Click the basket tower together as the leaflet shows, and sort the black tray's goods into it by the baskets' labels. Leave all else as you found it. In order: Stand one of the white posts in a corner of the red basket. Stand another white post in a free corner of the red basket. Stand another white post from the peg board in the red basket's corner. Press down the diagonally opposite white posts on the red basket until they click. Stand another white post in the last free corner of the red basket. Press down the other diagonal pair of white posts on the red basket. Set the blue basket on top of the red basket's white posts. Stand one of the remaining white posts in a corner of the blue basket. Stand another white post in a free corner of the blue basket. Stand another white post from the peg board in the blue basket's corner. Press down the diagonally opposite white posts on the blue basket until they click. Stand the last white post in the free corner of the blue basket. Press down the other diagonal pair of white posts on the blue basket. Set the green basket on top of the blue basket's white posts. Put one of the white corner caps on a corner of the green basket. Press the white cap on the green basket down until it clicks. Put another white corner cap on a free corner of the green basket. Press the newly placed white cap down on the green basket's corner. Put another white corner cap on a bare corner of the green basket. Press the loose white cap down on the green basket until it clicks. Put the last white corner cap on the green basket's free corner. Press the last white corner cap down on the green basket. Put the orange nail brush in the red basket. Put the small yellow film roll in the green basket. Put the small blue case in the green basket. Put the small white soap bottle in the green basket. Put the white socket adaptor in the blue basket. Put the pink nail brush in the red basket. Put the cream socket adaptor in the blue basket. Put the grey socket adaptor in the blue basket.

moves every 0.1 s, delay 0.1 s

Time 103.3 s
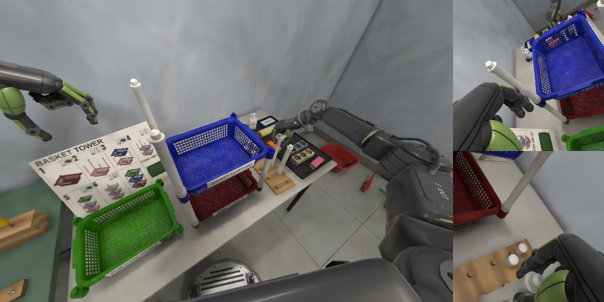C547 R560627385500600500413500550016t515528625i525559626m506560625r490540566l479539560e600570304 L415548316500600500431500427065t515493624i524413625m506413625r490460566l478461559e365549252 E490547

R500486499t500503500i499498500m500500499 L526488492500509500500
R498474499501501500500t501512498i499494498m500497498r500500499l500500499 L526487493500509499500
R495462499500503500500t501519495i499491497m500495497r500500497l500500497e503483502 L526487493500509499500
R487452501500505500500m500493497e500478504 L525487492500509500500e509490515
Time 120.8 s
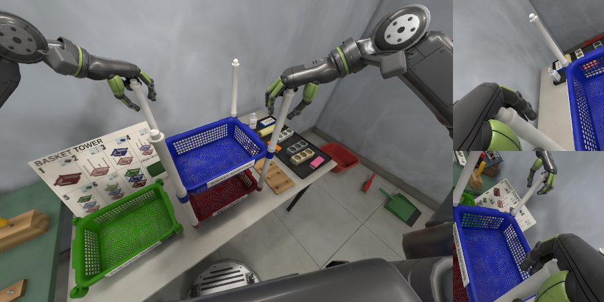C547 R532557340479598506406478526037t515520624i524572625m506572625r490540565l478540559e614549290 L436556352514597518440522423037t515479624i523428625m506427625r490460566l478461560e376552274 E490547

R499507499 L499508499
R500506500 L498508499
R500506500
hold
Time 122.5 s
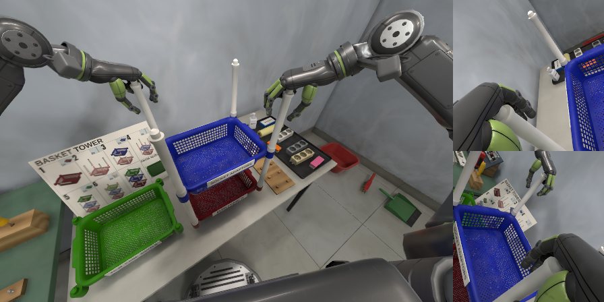C547 R532557341479598505406479526044t515517624i524577625m506577625r490540566l479539559e614549289 L436556353513598516440521423043t515482624i523424625m506424625r490460566l478461560e376553273 E490547

R501448495499500493500 L500448495495500504500
R499447497499501493500e477469521 L498446497495501505500
R490459508499508494500 L489458509495506506500
R479473519499516496500 L480475521495511505500
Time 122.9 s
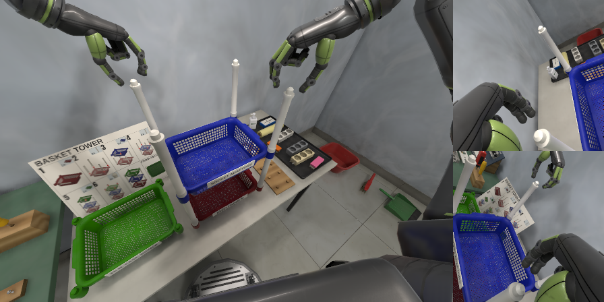C547 R532536341489599503405488528046t515517624i524577625m506577625r490540566l479539559e607540298 L435535353507599509437511423045t515483624i523423625m506423625r490460566l478461560e383540281 E490547

R472488527498518497500 L477489525495512504500
R469496529498518497500 L478496523496510504500
R467499529499518497500 L483498517498508504500
R465497531499520497500 L491498506499504502500
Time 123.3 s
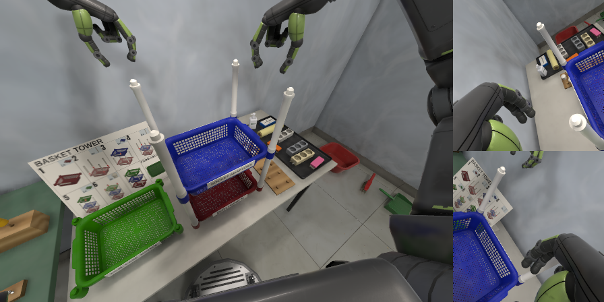C547 R520532353495600501415495553046t515517624i524577625m506577625r490540566l479539559e595530305 L426531362501600500425501434045t515483624i523423625m506423625r490460566l478461560e397529288 E490547

R464496531499520497500e459479515 L497499499
R467496528500518497500
R475497522500514498500 L499500498501500500500
R488499511500507500500
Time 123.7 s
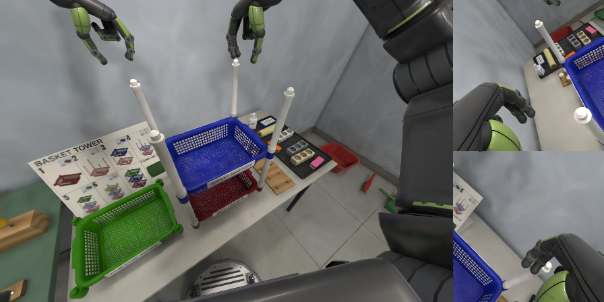C547 R506530366500600500433500574046t515517624i524577625m506577625r490540566l479539559e578522312 L424530363500600500423500436045t515483624i523423625m506423625r490460566l478461560e401526290 E490547

R498500502501502500500
hold
hold
hold
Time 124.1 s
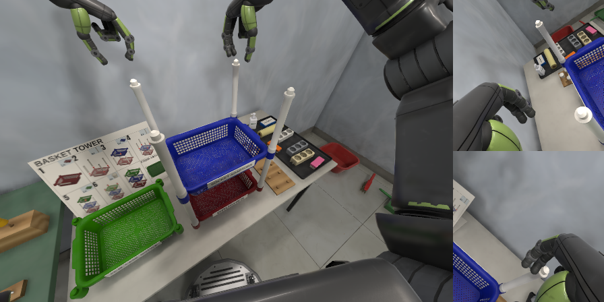C547 R504530368500600500436500577046t515517624i524577625m506577625r490540566l479539559e574520313 L424530363500600500423500436045t515483624i523423625m506423625r490460566l478461560e401526290 E490547

hold
L499500498
hold
L501499497
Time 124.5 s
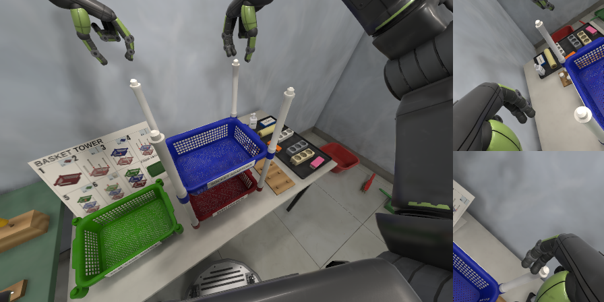C547 R504530368500600500436500577046t515517624i524577625m506577625r490540566l479539559e574521313 L424531363500600500423500436045t515483624i523423625m506423625r490460566l478461560e401526290 E490547

hold
hold
hold
B498503499
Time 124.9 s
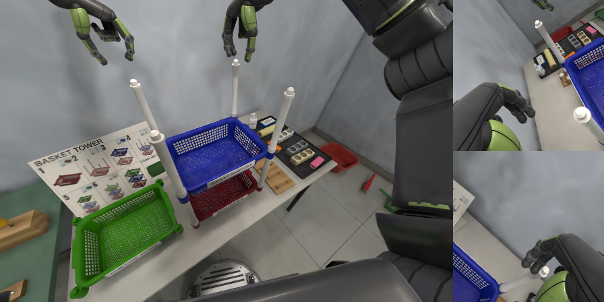C547 R504530368500600500436500577046t515517624i524577625m506577625r490540566l479539559e574521313 L424530363500600500423500436045t515483624i523423625m506423625r490460566l478461560e400526290 E490547

B493509498
B488516497
B483523496
B477531495
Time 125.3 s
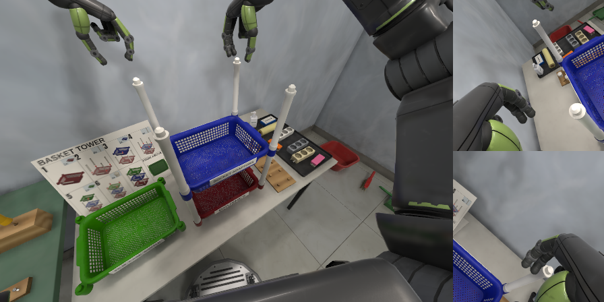C547 R504531368500600500436500577046t515517624i524577625m506577625r490540566l479539559e574520313 L424530363500600500423500436045t515483624i523423625m506423625r490460566l478461560e400526289 E490547

R496498496 B473537494
B469542493
B466546492
B464549491
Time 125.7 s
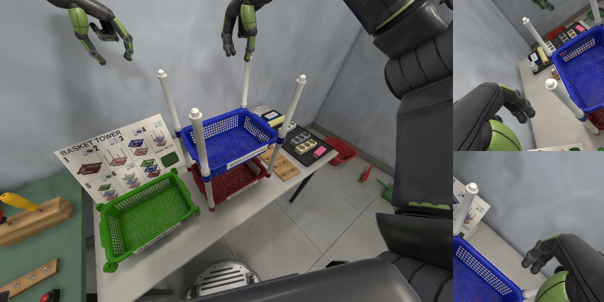C547 R504530368500600500436500577046t515517624i524577625m506577625r490540566l479539559e576520315 L424530363500600500423500436045t515483624i523423625m506423625r490460566l478461560e402526291 E490547

B462552490
B460554490
B460555490
B460555490
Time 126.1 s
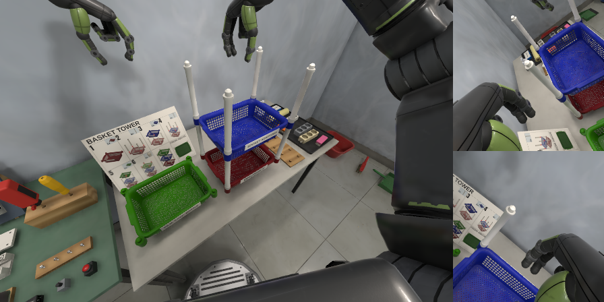C547 R504530368500600500436500577046t515517624i524577625m506577625r490540566l479539559e576521316 L424530363500600500423500436045t515483624i523423625m506423625r490460566l478461560e402526292 E490547

B461554490
B462551491
B465547492
B468543492
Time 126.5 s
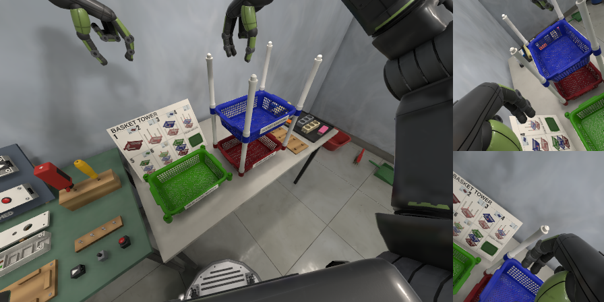C547 R504530368500600500436500577046t515517624i524577625m506577625r490540566l479539559e576521316 L424531363501600500423501436045t515483624i523423625m506423625r490460566l478461560e403526292 E490547

L503499500 B472539493
B476533494
B481526495
B485519497
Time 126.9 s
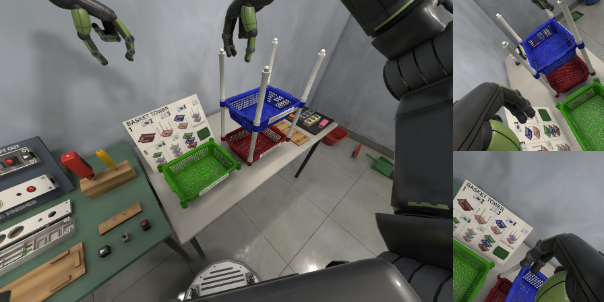C547 R504530369500600500436500577046t515517624i524577625m506577625r490540566l479539559e576521316 L424531364501600500423501436045t515483624i523423625m506423625r490460566l478461560e403526292 E490547

B490513498
hold
hold
hold
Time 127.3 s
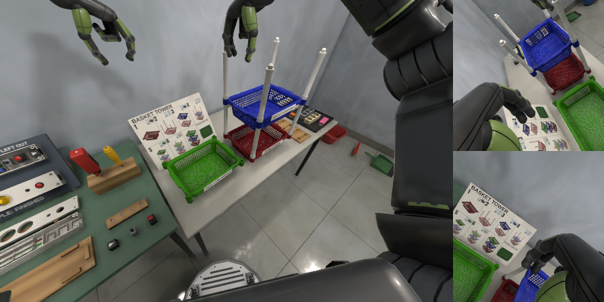C547 R505530369500600500436500577046t515517624i524577625m506577625r490540566l479539559e575521314 L425530364501600500423501436045t515483624i523423625m506423625r490460566l478461560e402526291 E490547

hold
hold
hold
R500517497 L500517496
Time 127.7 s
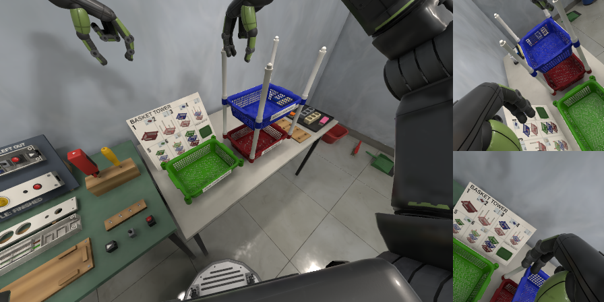C547 R504530368500600500436500577046t515517624i524577625m506577625r490540566l479539559e574521313 L424530363500600500423500436045t515483624i523423625m506423625r490460566l478461560e400526289 E490547

R501537499 L501537498
R502552501 L501552501
R502557501e518528502 L502557501
R502561500e516527501 L503560499
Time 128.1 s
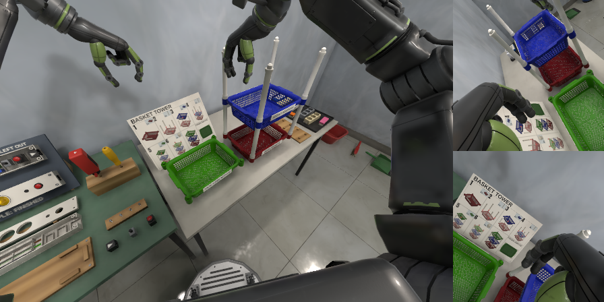C547 R505548369500600500436500577046t515517624i524577625m506577625r490540566l479539559e579528314 L425548364500600500423500436045t515483624i523423625m506423625r490460566l478461560e393538289 E490547

R501560498 L503560497
R501561497e507518501 L502561496e487534490
R502561498e510529500 L501561497e490531491
R502560499500500501500e507535501 L501560499e494530491
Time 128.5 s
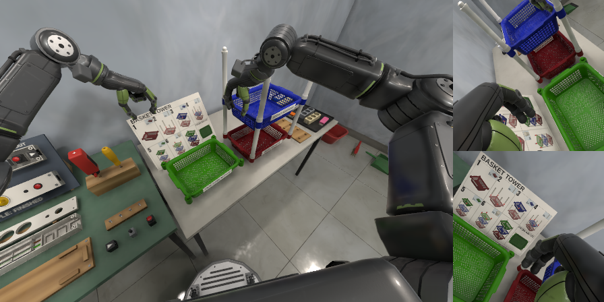C547 R505575368501600500436500577046t515517624i524577625m506577625r490540566l479539559e586539314 L425575363500600500423500436045t515483624i523423625m506423625r490460566l478461560e385554284 E490547

R501562500e504532501 L502561500
R501561500e503527500 L502561499
R502561499 L501561499
R501561498 L501561498
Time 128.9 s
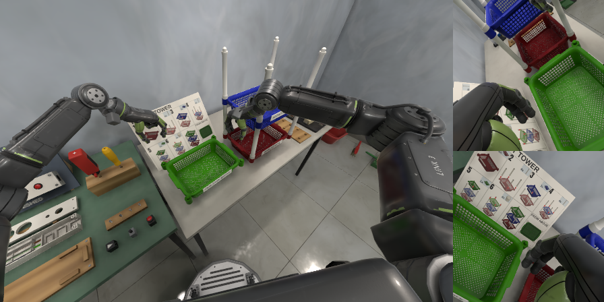C547 R506603368500600500436500577046t515517624i524577625m506577625r490540566l479539559e589552314 L426603363500600500423500436045t515483624i523423625m506423625r490460566l478461560e383567279 E490547

R501560499 L502559499
R501559499 L502558499
R501555500e493524500 L501554499e510521499
R500547500e492520500 L501547499e510517500
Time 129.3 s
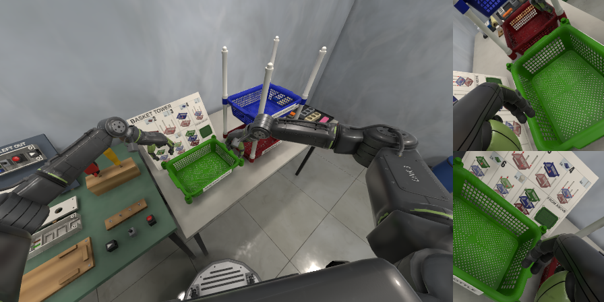C547 R506630368500600500436501577046t515517624i524577625m506577625r490540566l479539559e588566314 L426629364501600500423500436045t515483624i523423625m506423625r490460566l478461560e385580277 E490547

R500536499e493518499 L501536499
R501520498e496511499 L500520498
R500505499e498503500
R500499499
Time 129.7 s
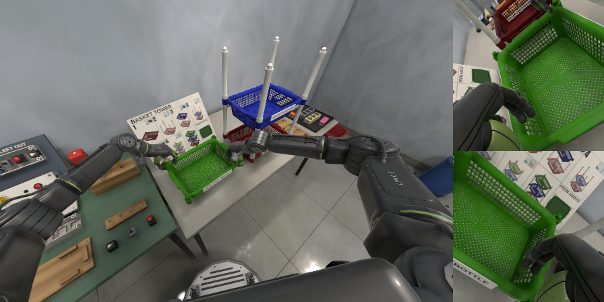C547 R506644368500600500436500577046t515517624i524577625m506577625r490540566l479539559e585573313 L427643363501600500423500436045t515483624i523423625m506423625r490460566l478461560e388586277 E490547

L500498499
hold
hold
R501498500 L501498500
R502498500500500501500 L501498501
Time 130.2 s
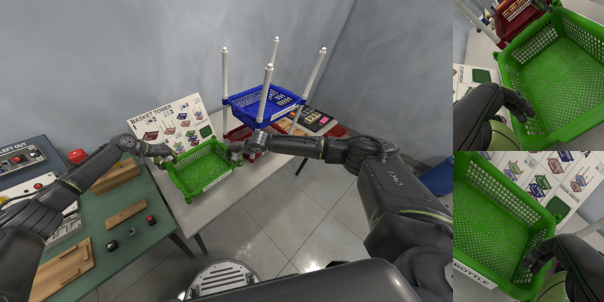C547 R506644368501600500436500577046t515517624i524577625m506577625r490540566l479539559e585573313 L426643364500600500423501436045t515483624i523423625m506423625r490460566l478461560e388586277 E490547

R501498500 L501498500
hold
hold
hold
R499509498t500506500i500496500m500495500 L499508497t500494500i500505500m500505500
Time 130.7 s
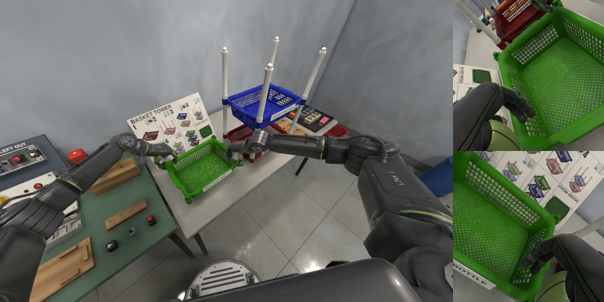C547 R506644369500600500436500577046t515517624i524577625m506577625r490540566l479539559e585573313 L427643364500600500423501436045t515483624i523423625m506423625r490460566l478461560e389586277 E490547

R497519497 L497518496500500501500
R498521497t500506500i500496500 L498521497t500494500i500505500m500505500
R499516499t500504500i500496500m500495500 L500517498t500496500i500505500m500505500
R500509499t500504500i500496500 L501508499t500496500i500505500m500505500
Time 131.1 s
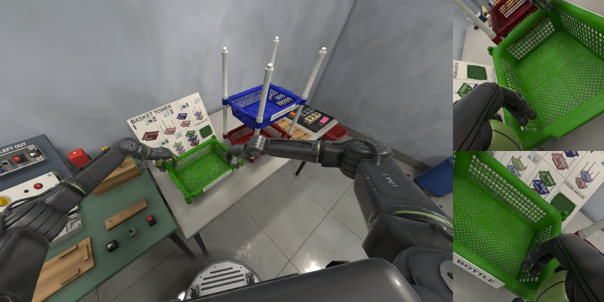C547 R506650368500600500436500577036t515522624i524574625m506573625r490540566l479539559e584577313 L426650363500600500423500436034t515477624i523428625m506428625r490460566l478461560e390589277 E490547

Rt500504500i500496500m500495500 Lt500496500i500505500m500505500
Rt500504500i500496500m500495500 Lt500496500i500505500m500505500
Rt500504500i500496500m500495500 Lt500496500i500505500m500505500
Rt499504500i500496500m500495500 L500499499t500496500i500505500m500505500
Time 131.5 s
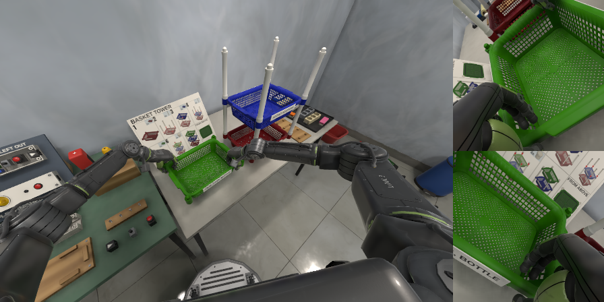C547 R505653368500600500436500577026t516527624i524569625m506567625r490540566l479539559e583578313 L426652363500600500423500436024t515473624i523434625m506434625r490460566l478461560e391590277 E490547

Rt499504500i500496500m500495500 Lt500501500i500505500m500505500
Rt500504500i500496500m500495500 L501499499i500505500m500505500
Rt500505500i500496500m500495500 Lt500502500i500505500m500505500
Rt500499500i500496500m500495500 Li500505500m500505500
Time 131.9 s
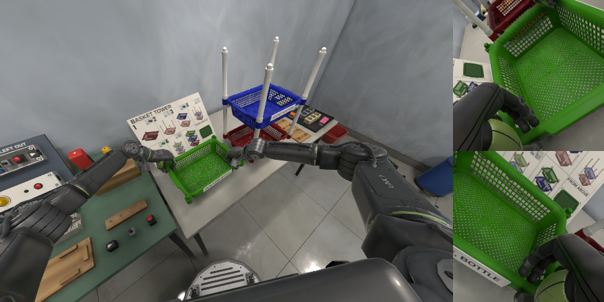C547 R506653368500600500436500577016t515531625i524564625m506561625r490540566l479539559e583578313 L426652363500600500423500436017t515472624i523440626m506440625r490460566l478461560e391590277 E490547

Ri500496500m501500500 Li500505500m500505500
Ri500496500 Li500506500m500500499
Ri500496500m500501499 Lt501493499i500503499m500503499
Lt502482495i499506496m499507496r500500498l501500498
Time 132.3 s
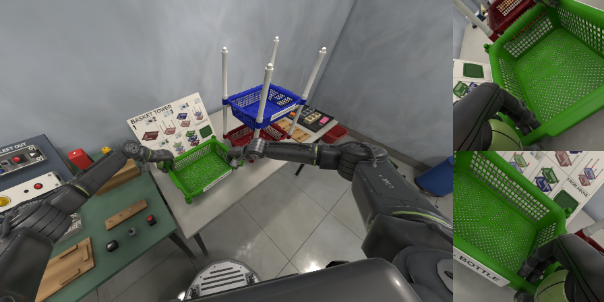C547 R505653368500600500436500577015t515530625i524559625m507560626r490540566l479539559e583578313 L426652363500600500423500436014t515474625i524445626m506445626r490460566l478461560e391590277 E490547

Rt501512497i499496498m499494498r500500499l500500499 Lt503473491i497510495m499511495r500500497
Rt502522493i498492497m499490496r500500497l500500497 Lt502479494i498509496m499509496l501500497
Rt503529489i497488495m499487494 Lt502479493i498510496m499510495r500500497
Ri497487495r500500497 Lt502476492i498511495m499511494r500500497l501500497
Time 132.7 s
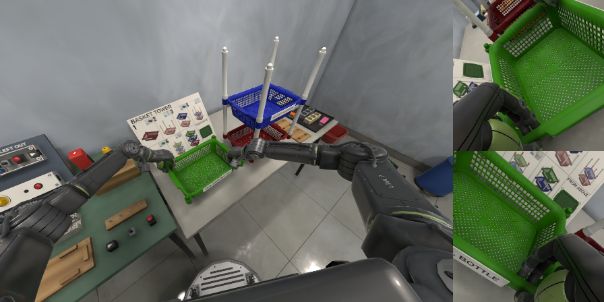C547 R505653368500600500436500577011t515532624i524558625m506558625r490540565l479539558e583578313 L426652363500600500423500436010t515470624i523445625m506445625r490460564l479461558e391590277 E490547

Rm500487494r500500497l501501498 Lt503475491i497512495m499512494r500500497
R500498499501500500500i497486494l501501498 L500498499501500500500r500500497l500500498
R501492498506500500500m499487494r500500497l501501498 L500491498506500500500r500500497l500500498
R501483497511500500500r500500497l500500498 L501482498510500500500t504473489i497513494m500514492l500500498
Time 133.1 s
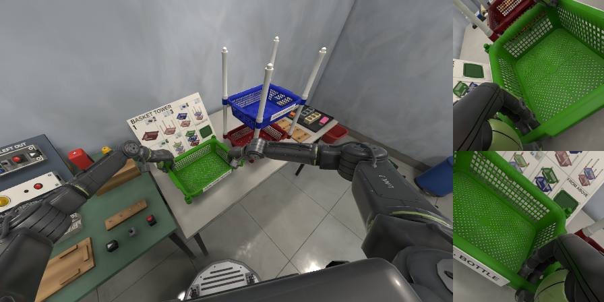C547 R505653368500600500436499577009t515533624i524558625m507557625r490540561l479540555e583578313 L426652363500600501423500436010t514470624i524446625m505445625r490460560l479461555e391590277 E490547

R501470496508501500500 L501471498508501500500r500499498l500499498
R501460496m499486493r500501497l500500498e509482501 L501461498t503474490
R501450494501501500500e509474503 L502450499500502500500t502476492i498513495m497512494r499499498l500499499
R503444492500502500500e511472501 L504443498t502474490i497514494m496513493r499499499l500499499
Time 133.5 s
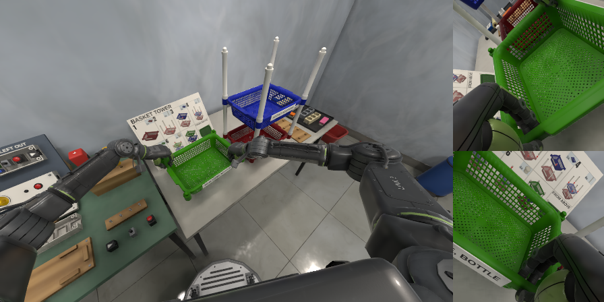C547 R506641368500599511436491577009t514534624i523558625m505558625r490540558l479540553e588575311 L426641363500599511423507437009t516470624i523445625m509445625r491459558l479460552e385587272 E490547

R506440488500502500500i498487495r500501499l500501499e511472499 L506439495500502500500
R507438485500502500500e512472497 L506438492500502500500t503473490i497513494r500498499l500499499
R508439483500502500500e511472496 L507439489500502500500
R509440482500502499500r499502499 L509440488500502501500e496474506
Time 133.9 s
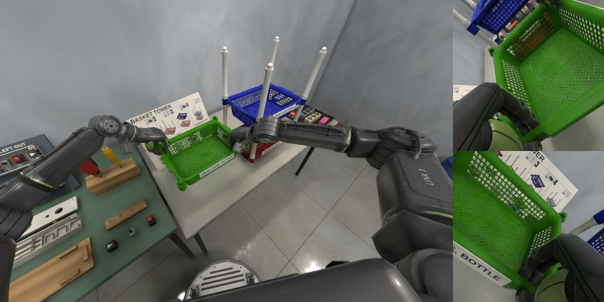C547 R508616363500599511439491579009t514534624i524558625m505558625r490541557l478541551e594563310 L428615361500599511421507439010t514470624i523445625m505445625r490458557l478459551e380577273 E490547

R511440482500503499500 L510440488500502500500e498473507
R511440481 L509440488500502500500e500474508
R511441481499502500500 L509441488500502500500e502475509
R511441481499503500500 L509440488500502500500e504473510
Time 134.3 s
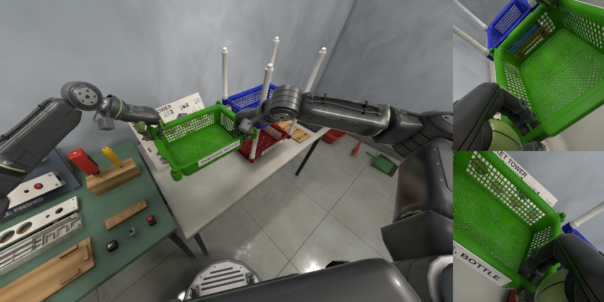C547 R512589356500599512442491581009t515534624i524558625m505558625r490543556l478542551e599551307 L432589356501599511419507442010t514470624i524446625m505445625r490457556l478458551e379566275 E490547

R510440481500503499500 L509439488500502500500
R510440482500502499500 L509440489500502500500m500515491
R510440483500502499500 L508440489499502501500
R509440483500502500500 L508439490500502500500
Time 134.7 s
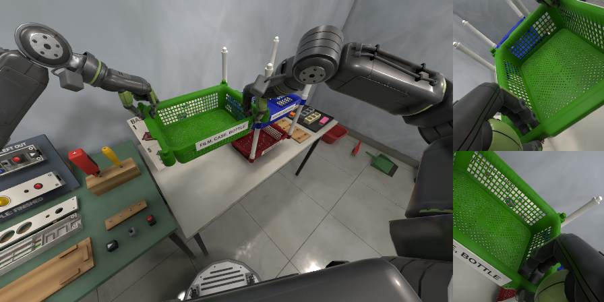C547 R516564348501599511445491583009t515534624i524558625m505558625r490543556l478542551e600540304 L436563351501599511417507445009t515469624i524445625m506445625r490457556l478458551e381554279 E490547

R509440482500503500500t502525490m501485492 L509440489500502500500
R509440482 L509440489500502500500e517462509
R509440482500502499500 L509440489500502500500
R508443482500502499500e488469494 L508442489500503500500
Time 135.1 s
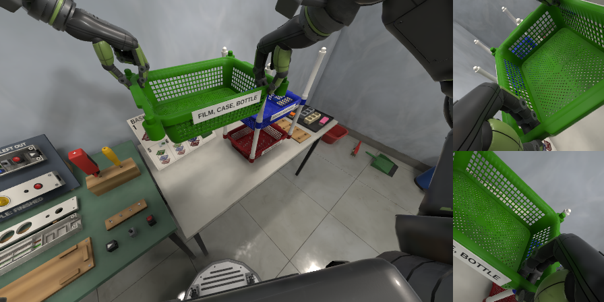C547 R520537340501599511448491585009t515534624i524558625m508558625r490543556l478542551e598528302 L440536347501599511415507448009t516469624i525445625m509445625r490457556l478458551e387539284 E490547

R506450485500502500500e489472493 L507450491
R505460488500502500500 L505460492
R503477493 L503477495500501500500
hold
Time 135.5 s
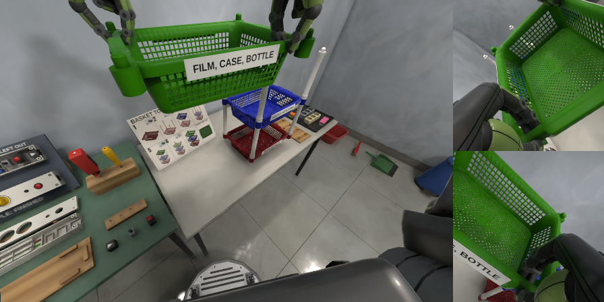C547 R522515334501599511450491586009t516534624i524558625m509558625r490543556l478542551e593516300 L444514343501599510413506450009t516469624i525445625m509445625r490457556l478458551e396524286 E490547

L499499500
R499499500
hold
L500499497501500500500
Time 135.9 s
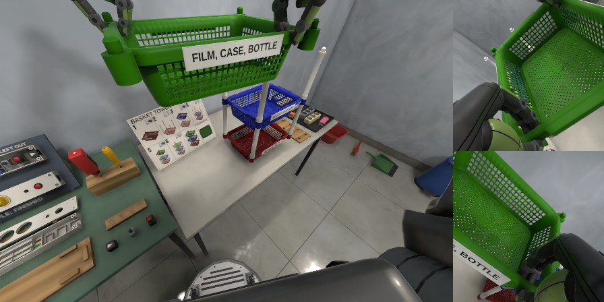C547 R523514334501599511450491586009t516534624i524558625m509557625r490543556l478542551e593516299 L444513343501599510413506451009t516469624i525445625m509445625r490457556l478458551e397522286 E490547

hold
E502491
Ri497487495m496485491 E506468
E511441
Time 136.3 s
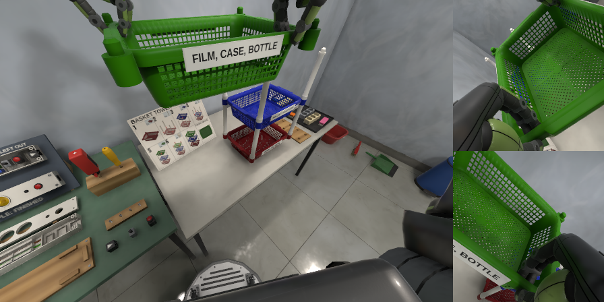C546 R523514334501599511450491586009t516534624i524558625m509557625r490543556l478542551e593516299 L444513343501599511413507451009t516469624i525445625m509445625r490457556l478458551e397523286 E490547

E515424
Lt503474490i496513495m496515491 E514428
R501499498 E509453
hold
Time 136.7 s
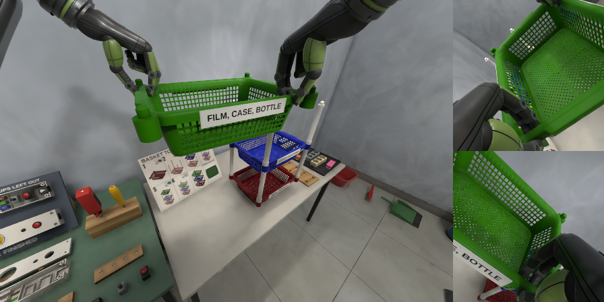C531 R528519330502599511455491589009t513534624i523558625m502558625r490543556l478542551e596521291 L451518343502599511410507456009t515469624i524445625m507445625r490457556l478458551e400528289 E493531

hold
hold
hold
hold
hold
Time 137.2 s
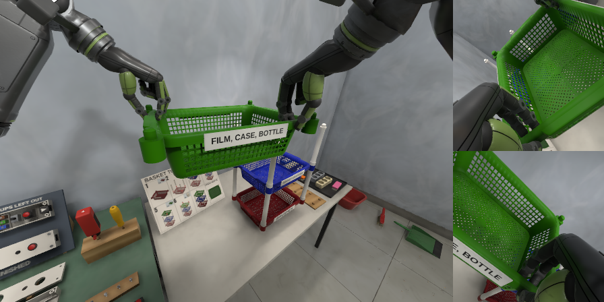C526 R530521329502599511456491590009t514534624i523558625m502558625r490543556l478542551e597523289 L453520343503599511409507459010t514470624i523446625m501443625r490457556l478458551e401530290 E494526

B501499500
Lm504518490 B503495501
L498499500 B508489502
B514482503
B519475505
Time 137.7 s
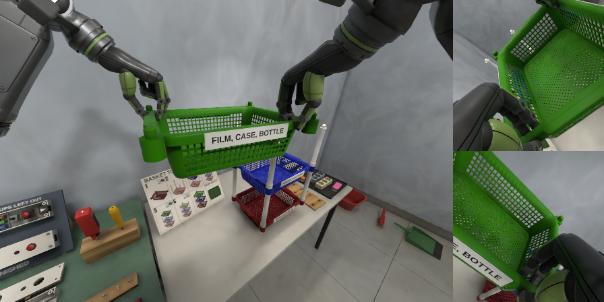C526 R530520329502599511456491590009t514534624i523558625m502558625r490543556l478542551e598523290 L452520344503599511409507458010t515469624i523445626m505444625r490457556l478458551e402530291 E494526

Rt502524490m503483490 B524468506
Lt502474490i497513494m499516491 B529462507
B533457508
B535453509
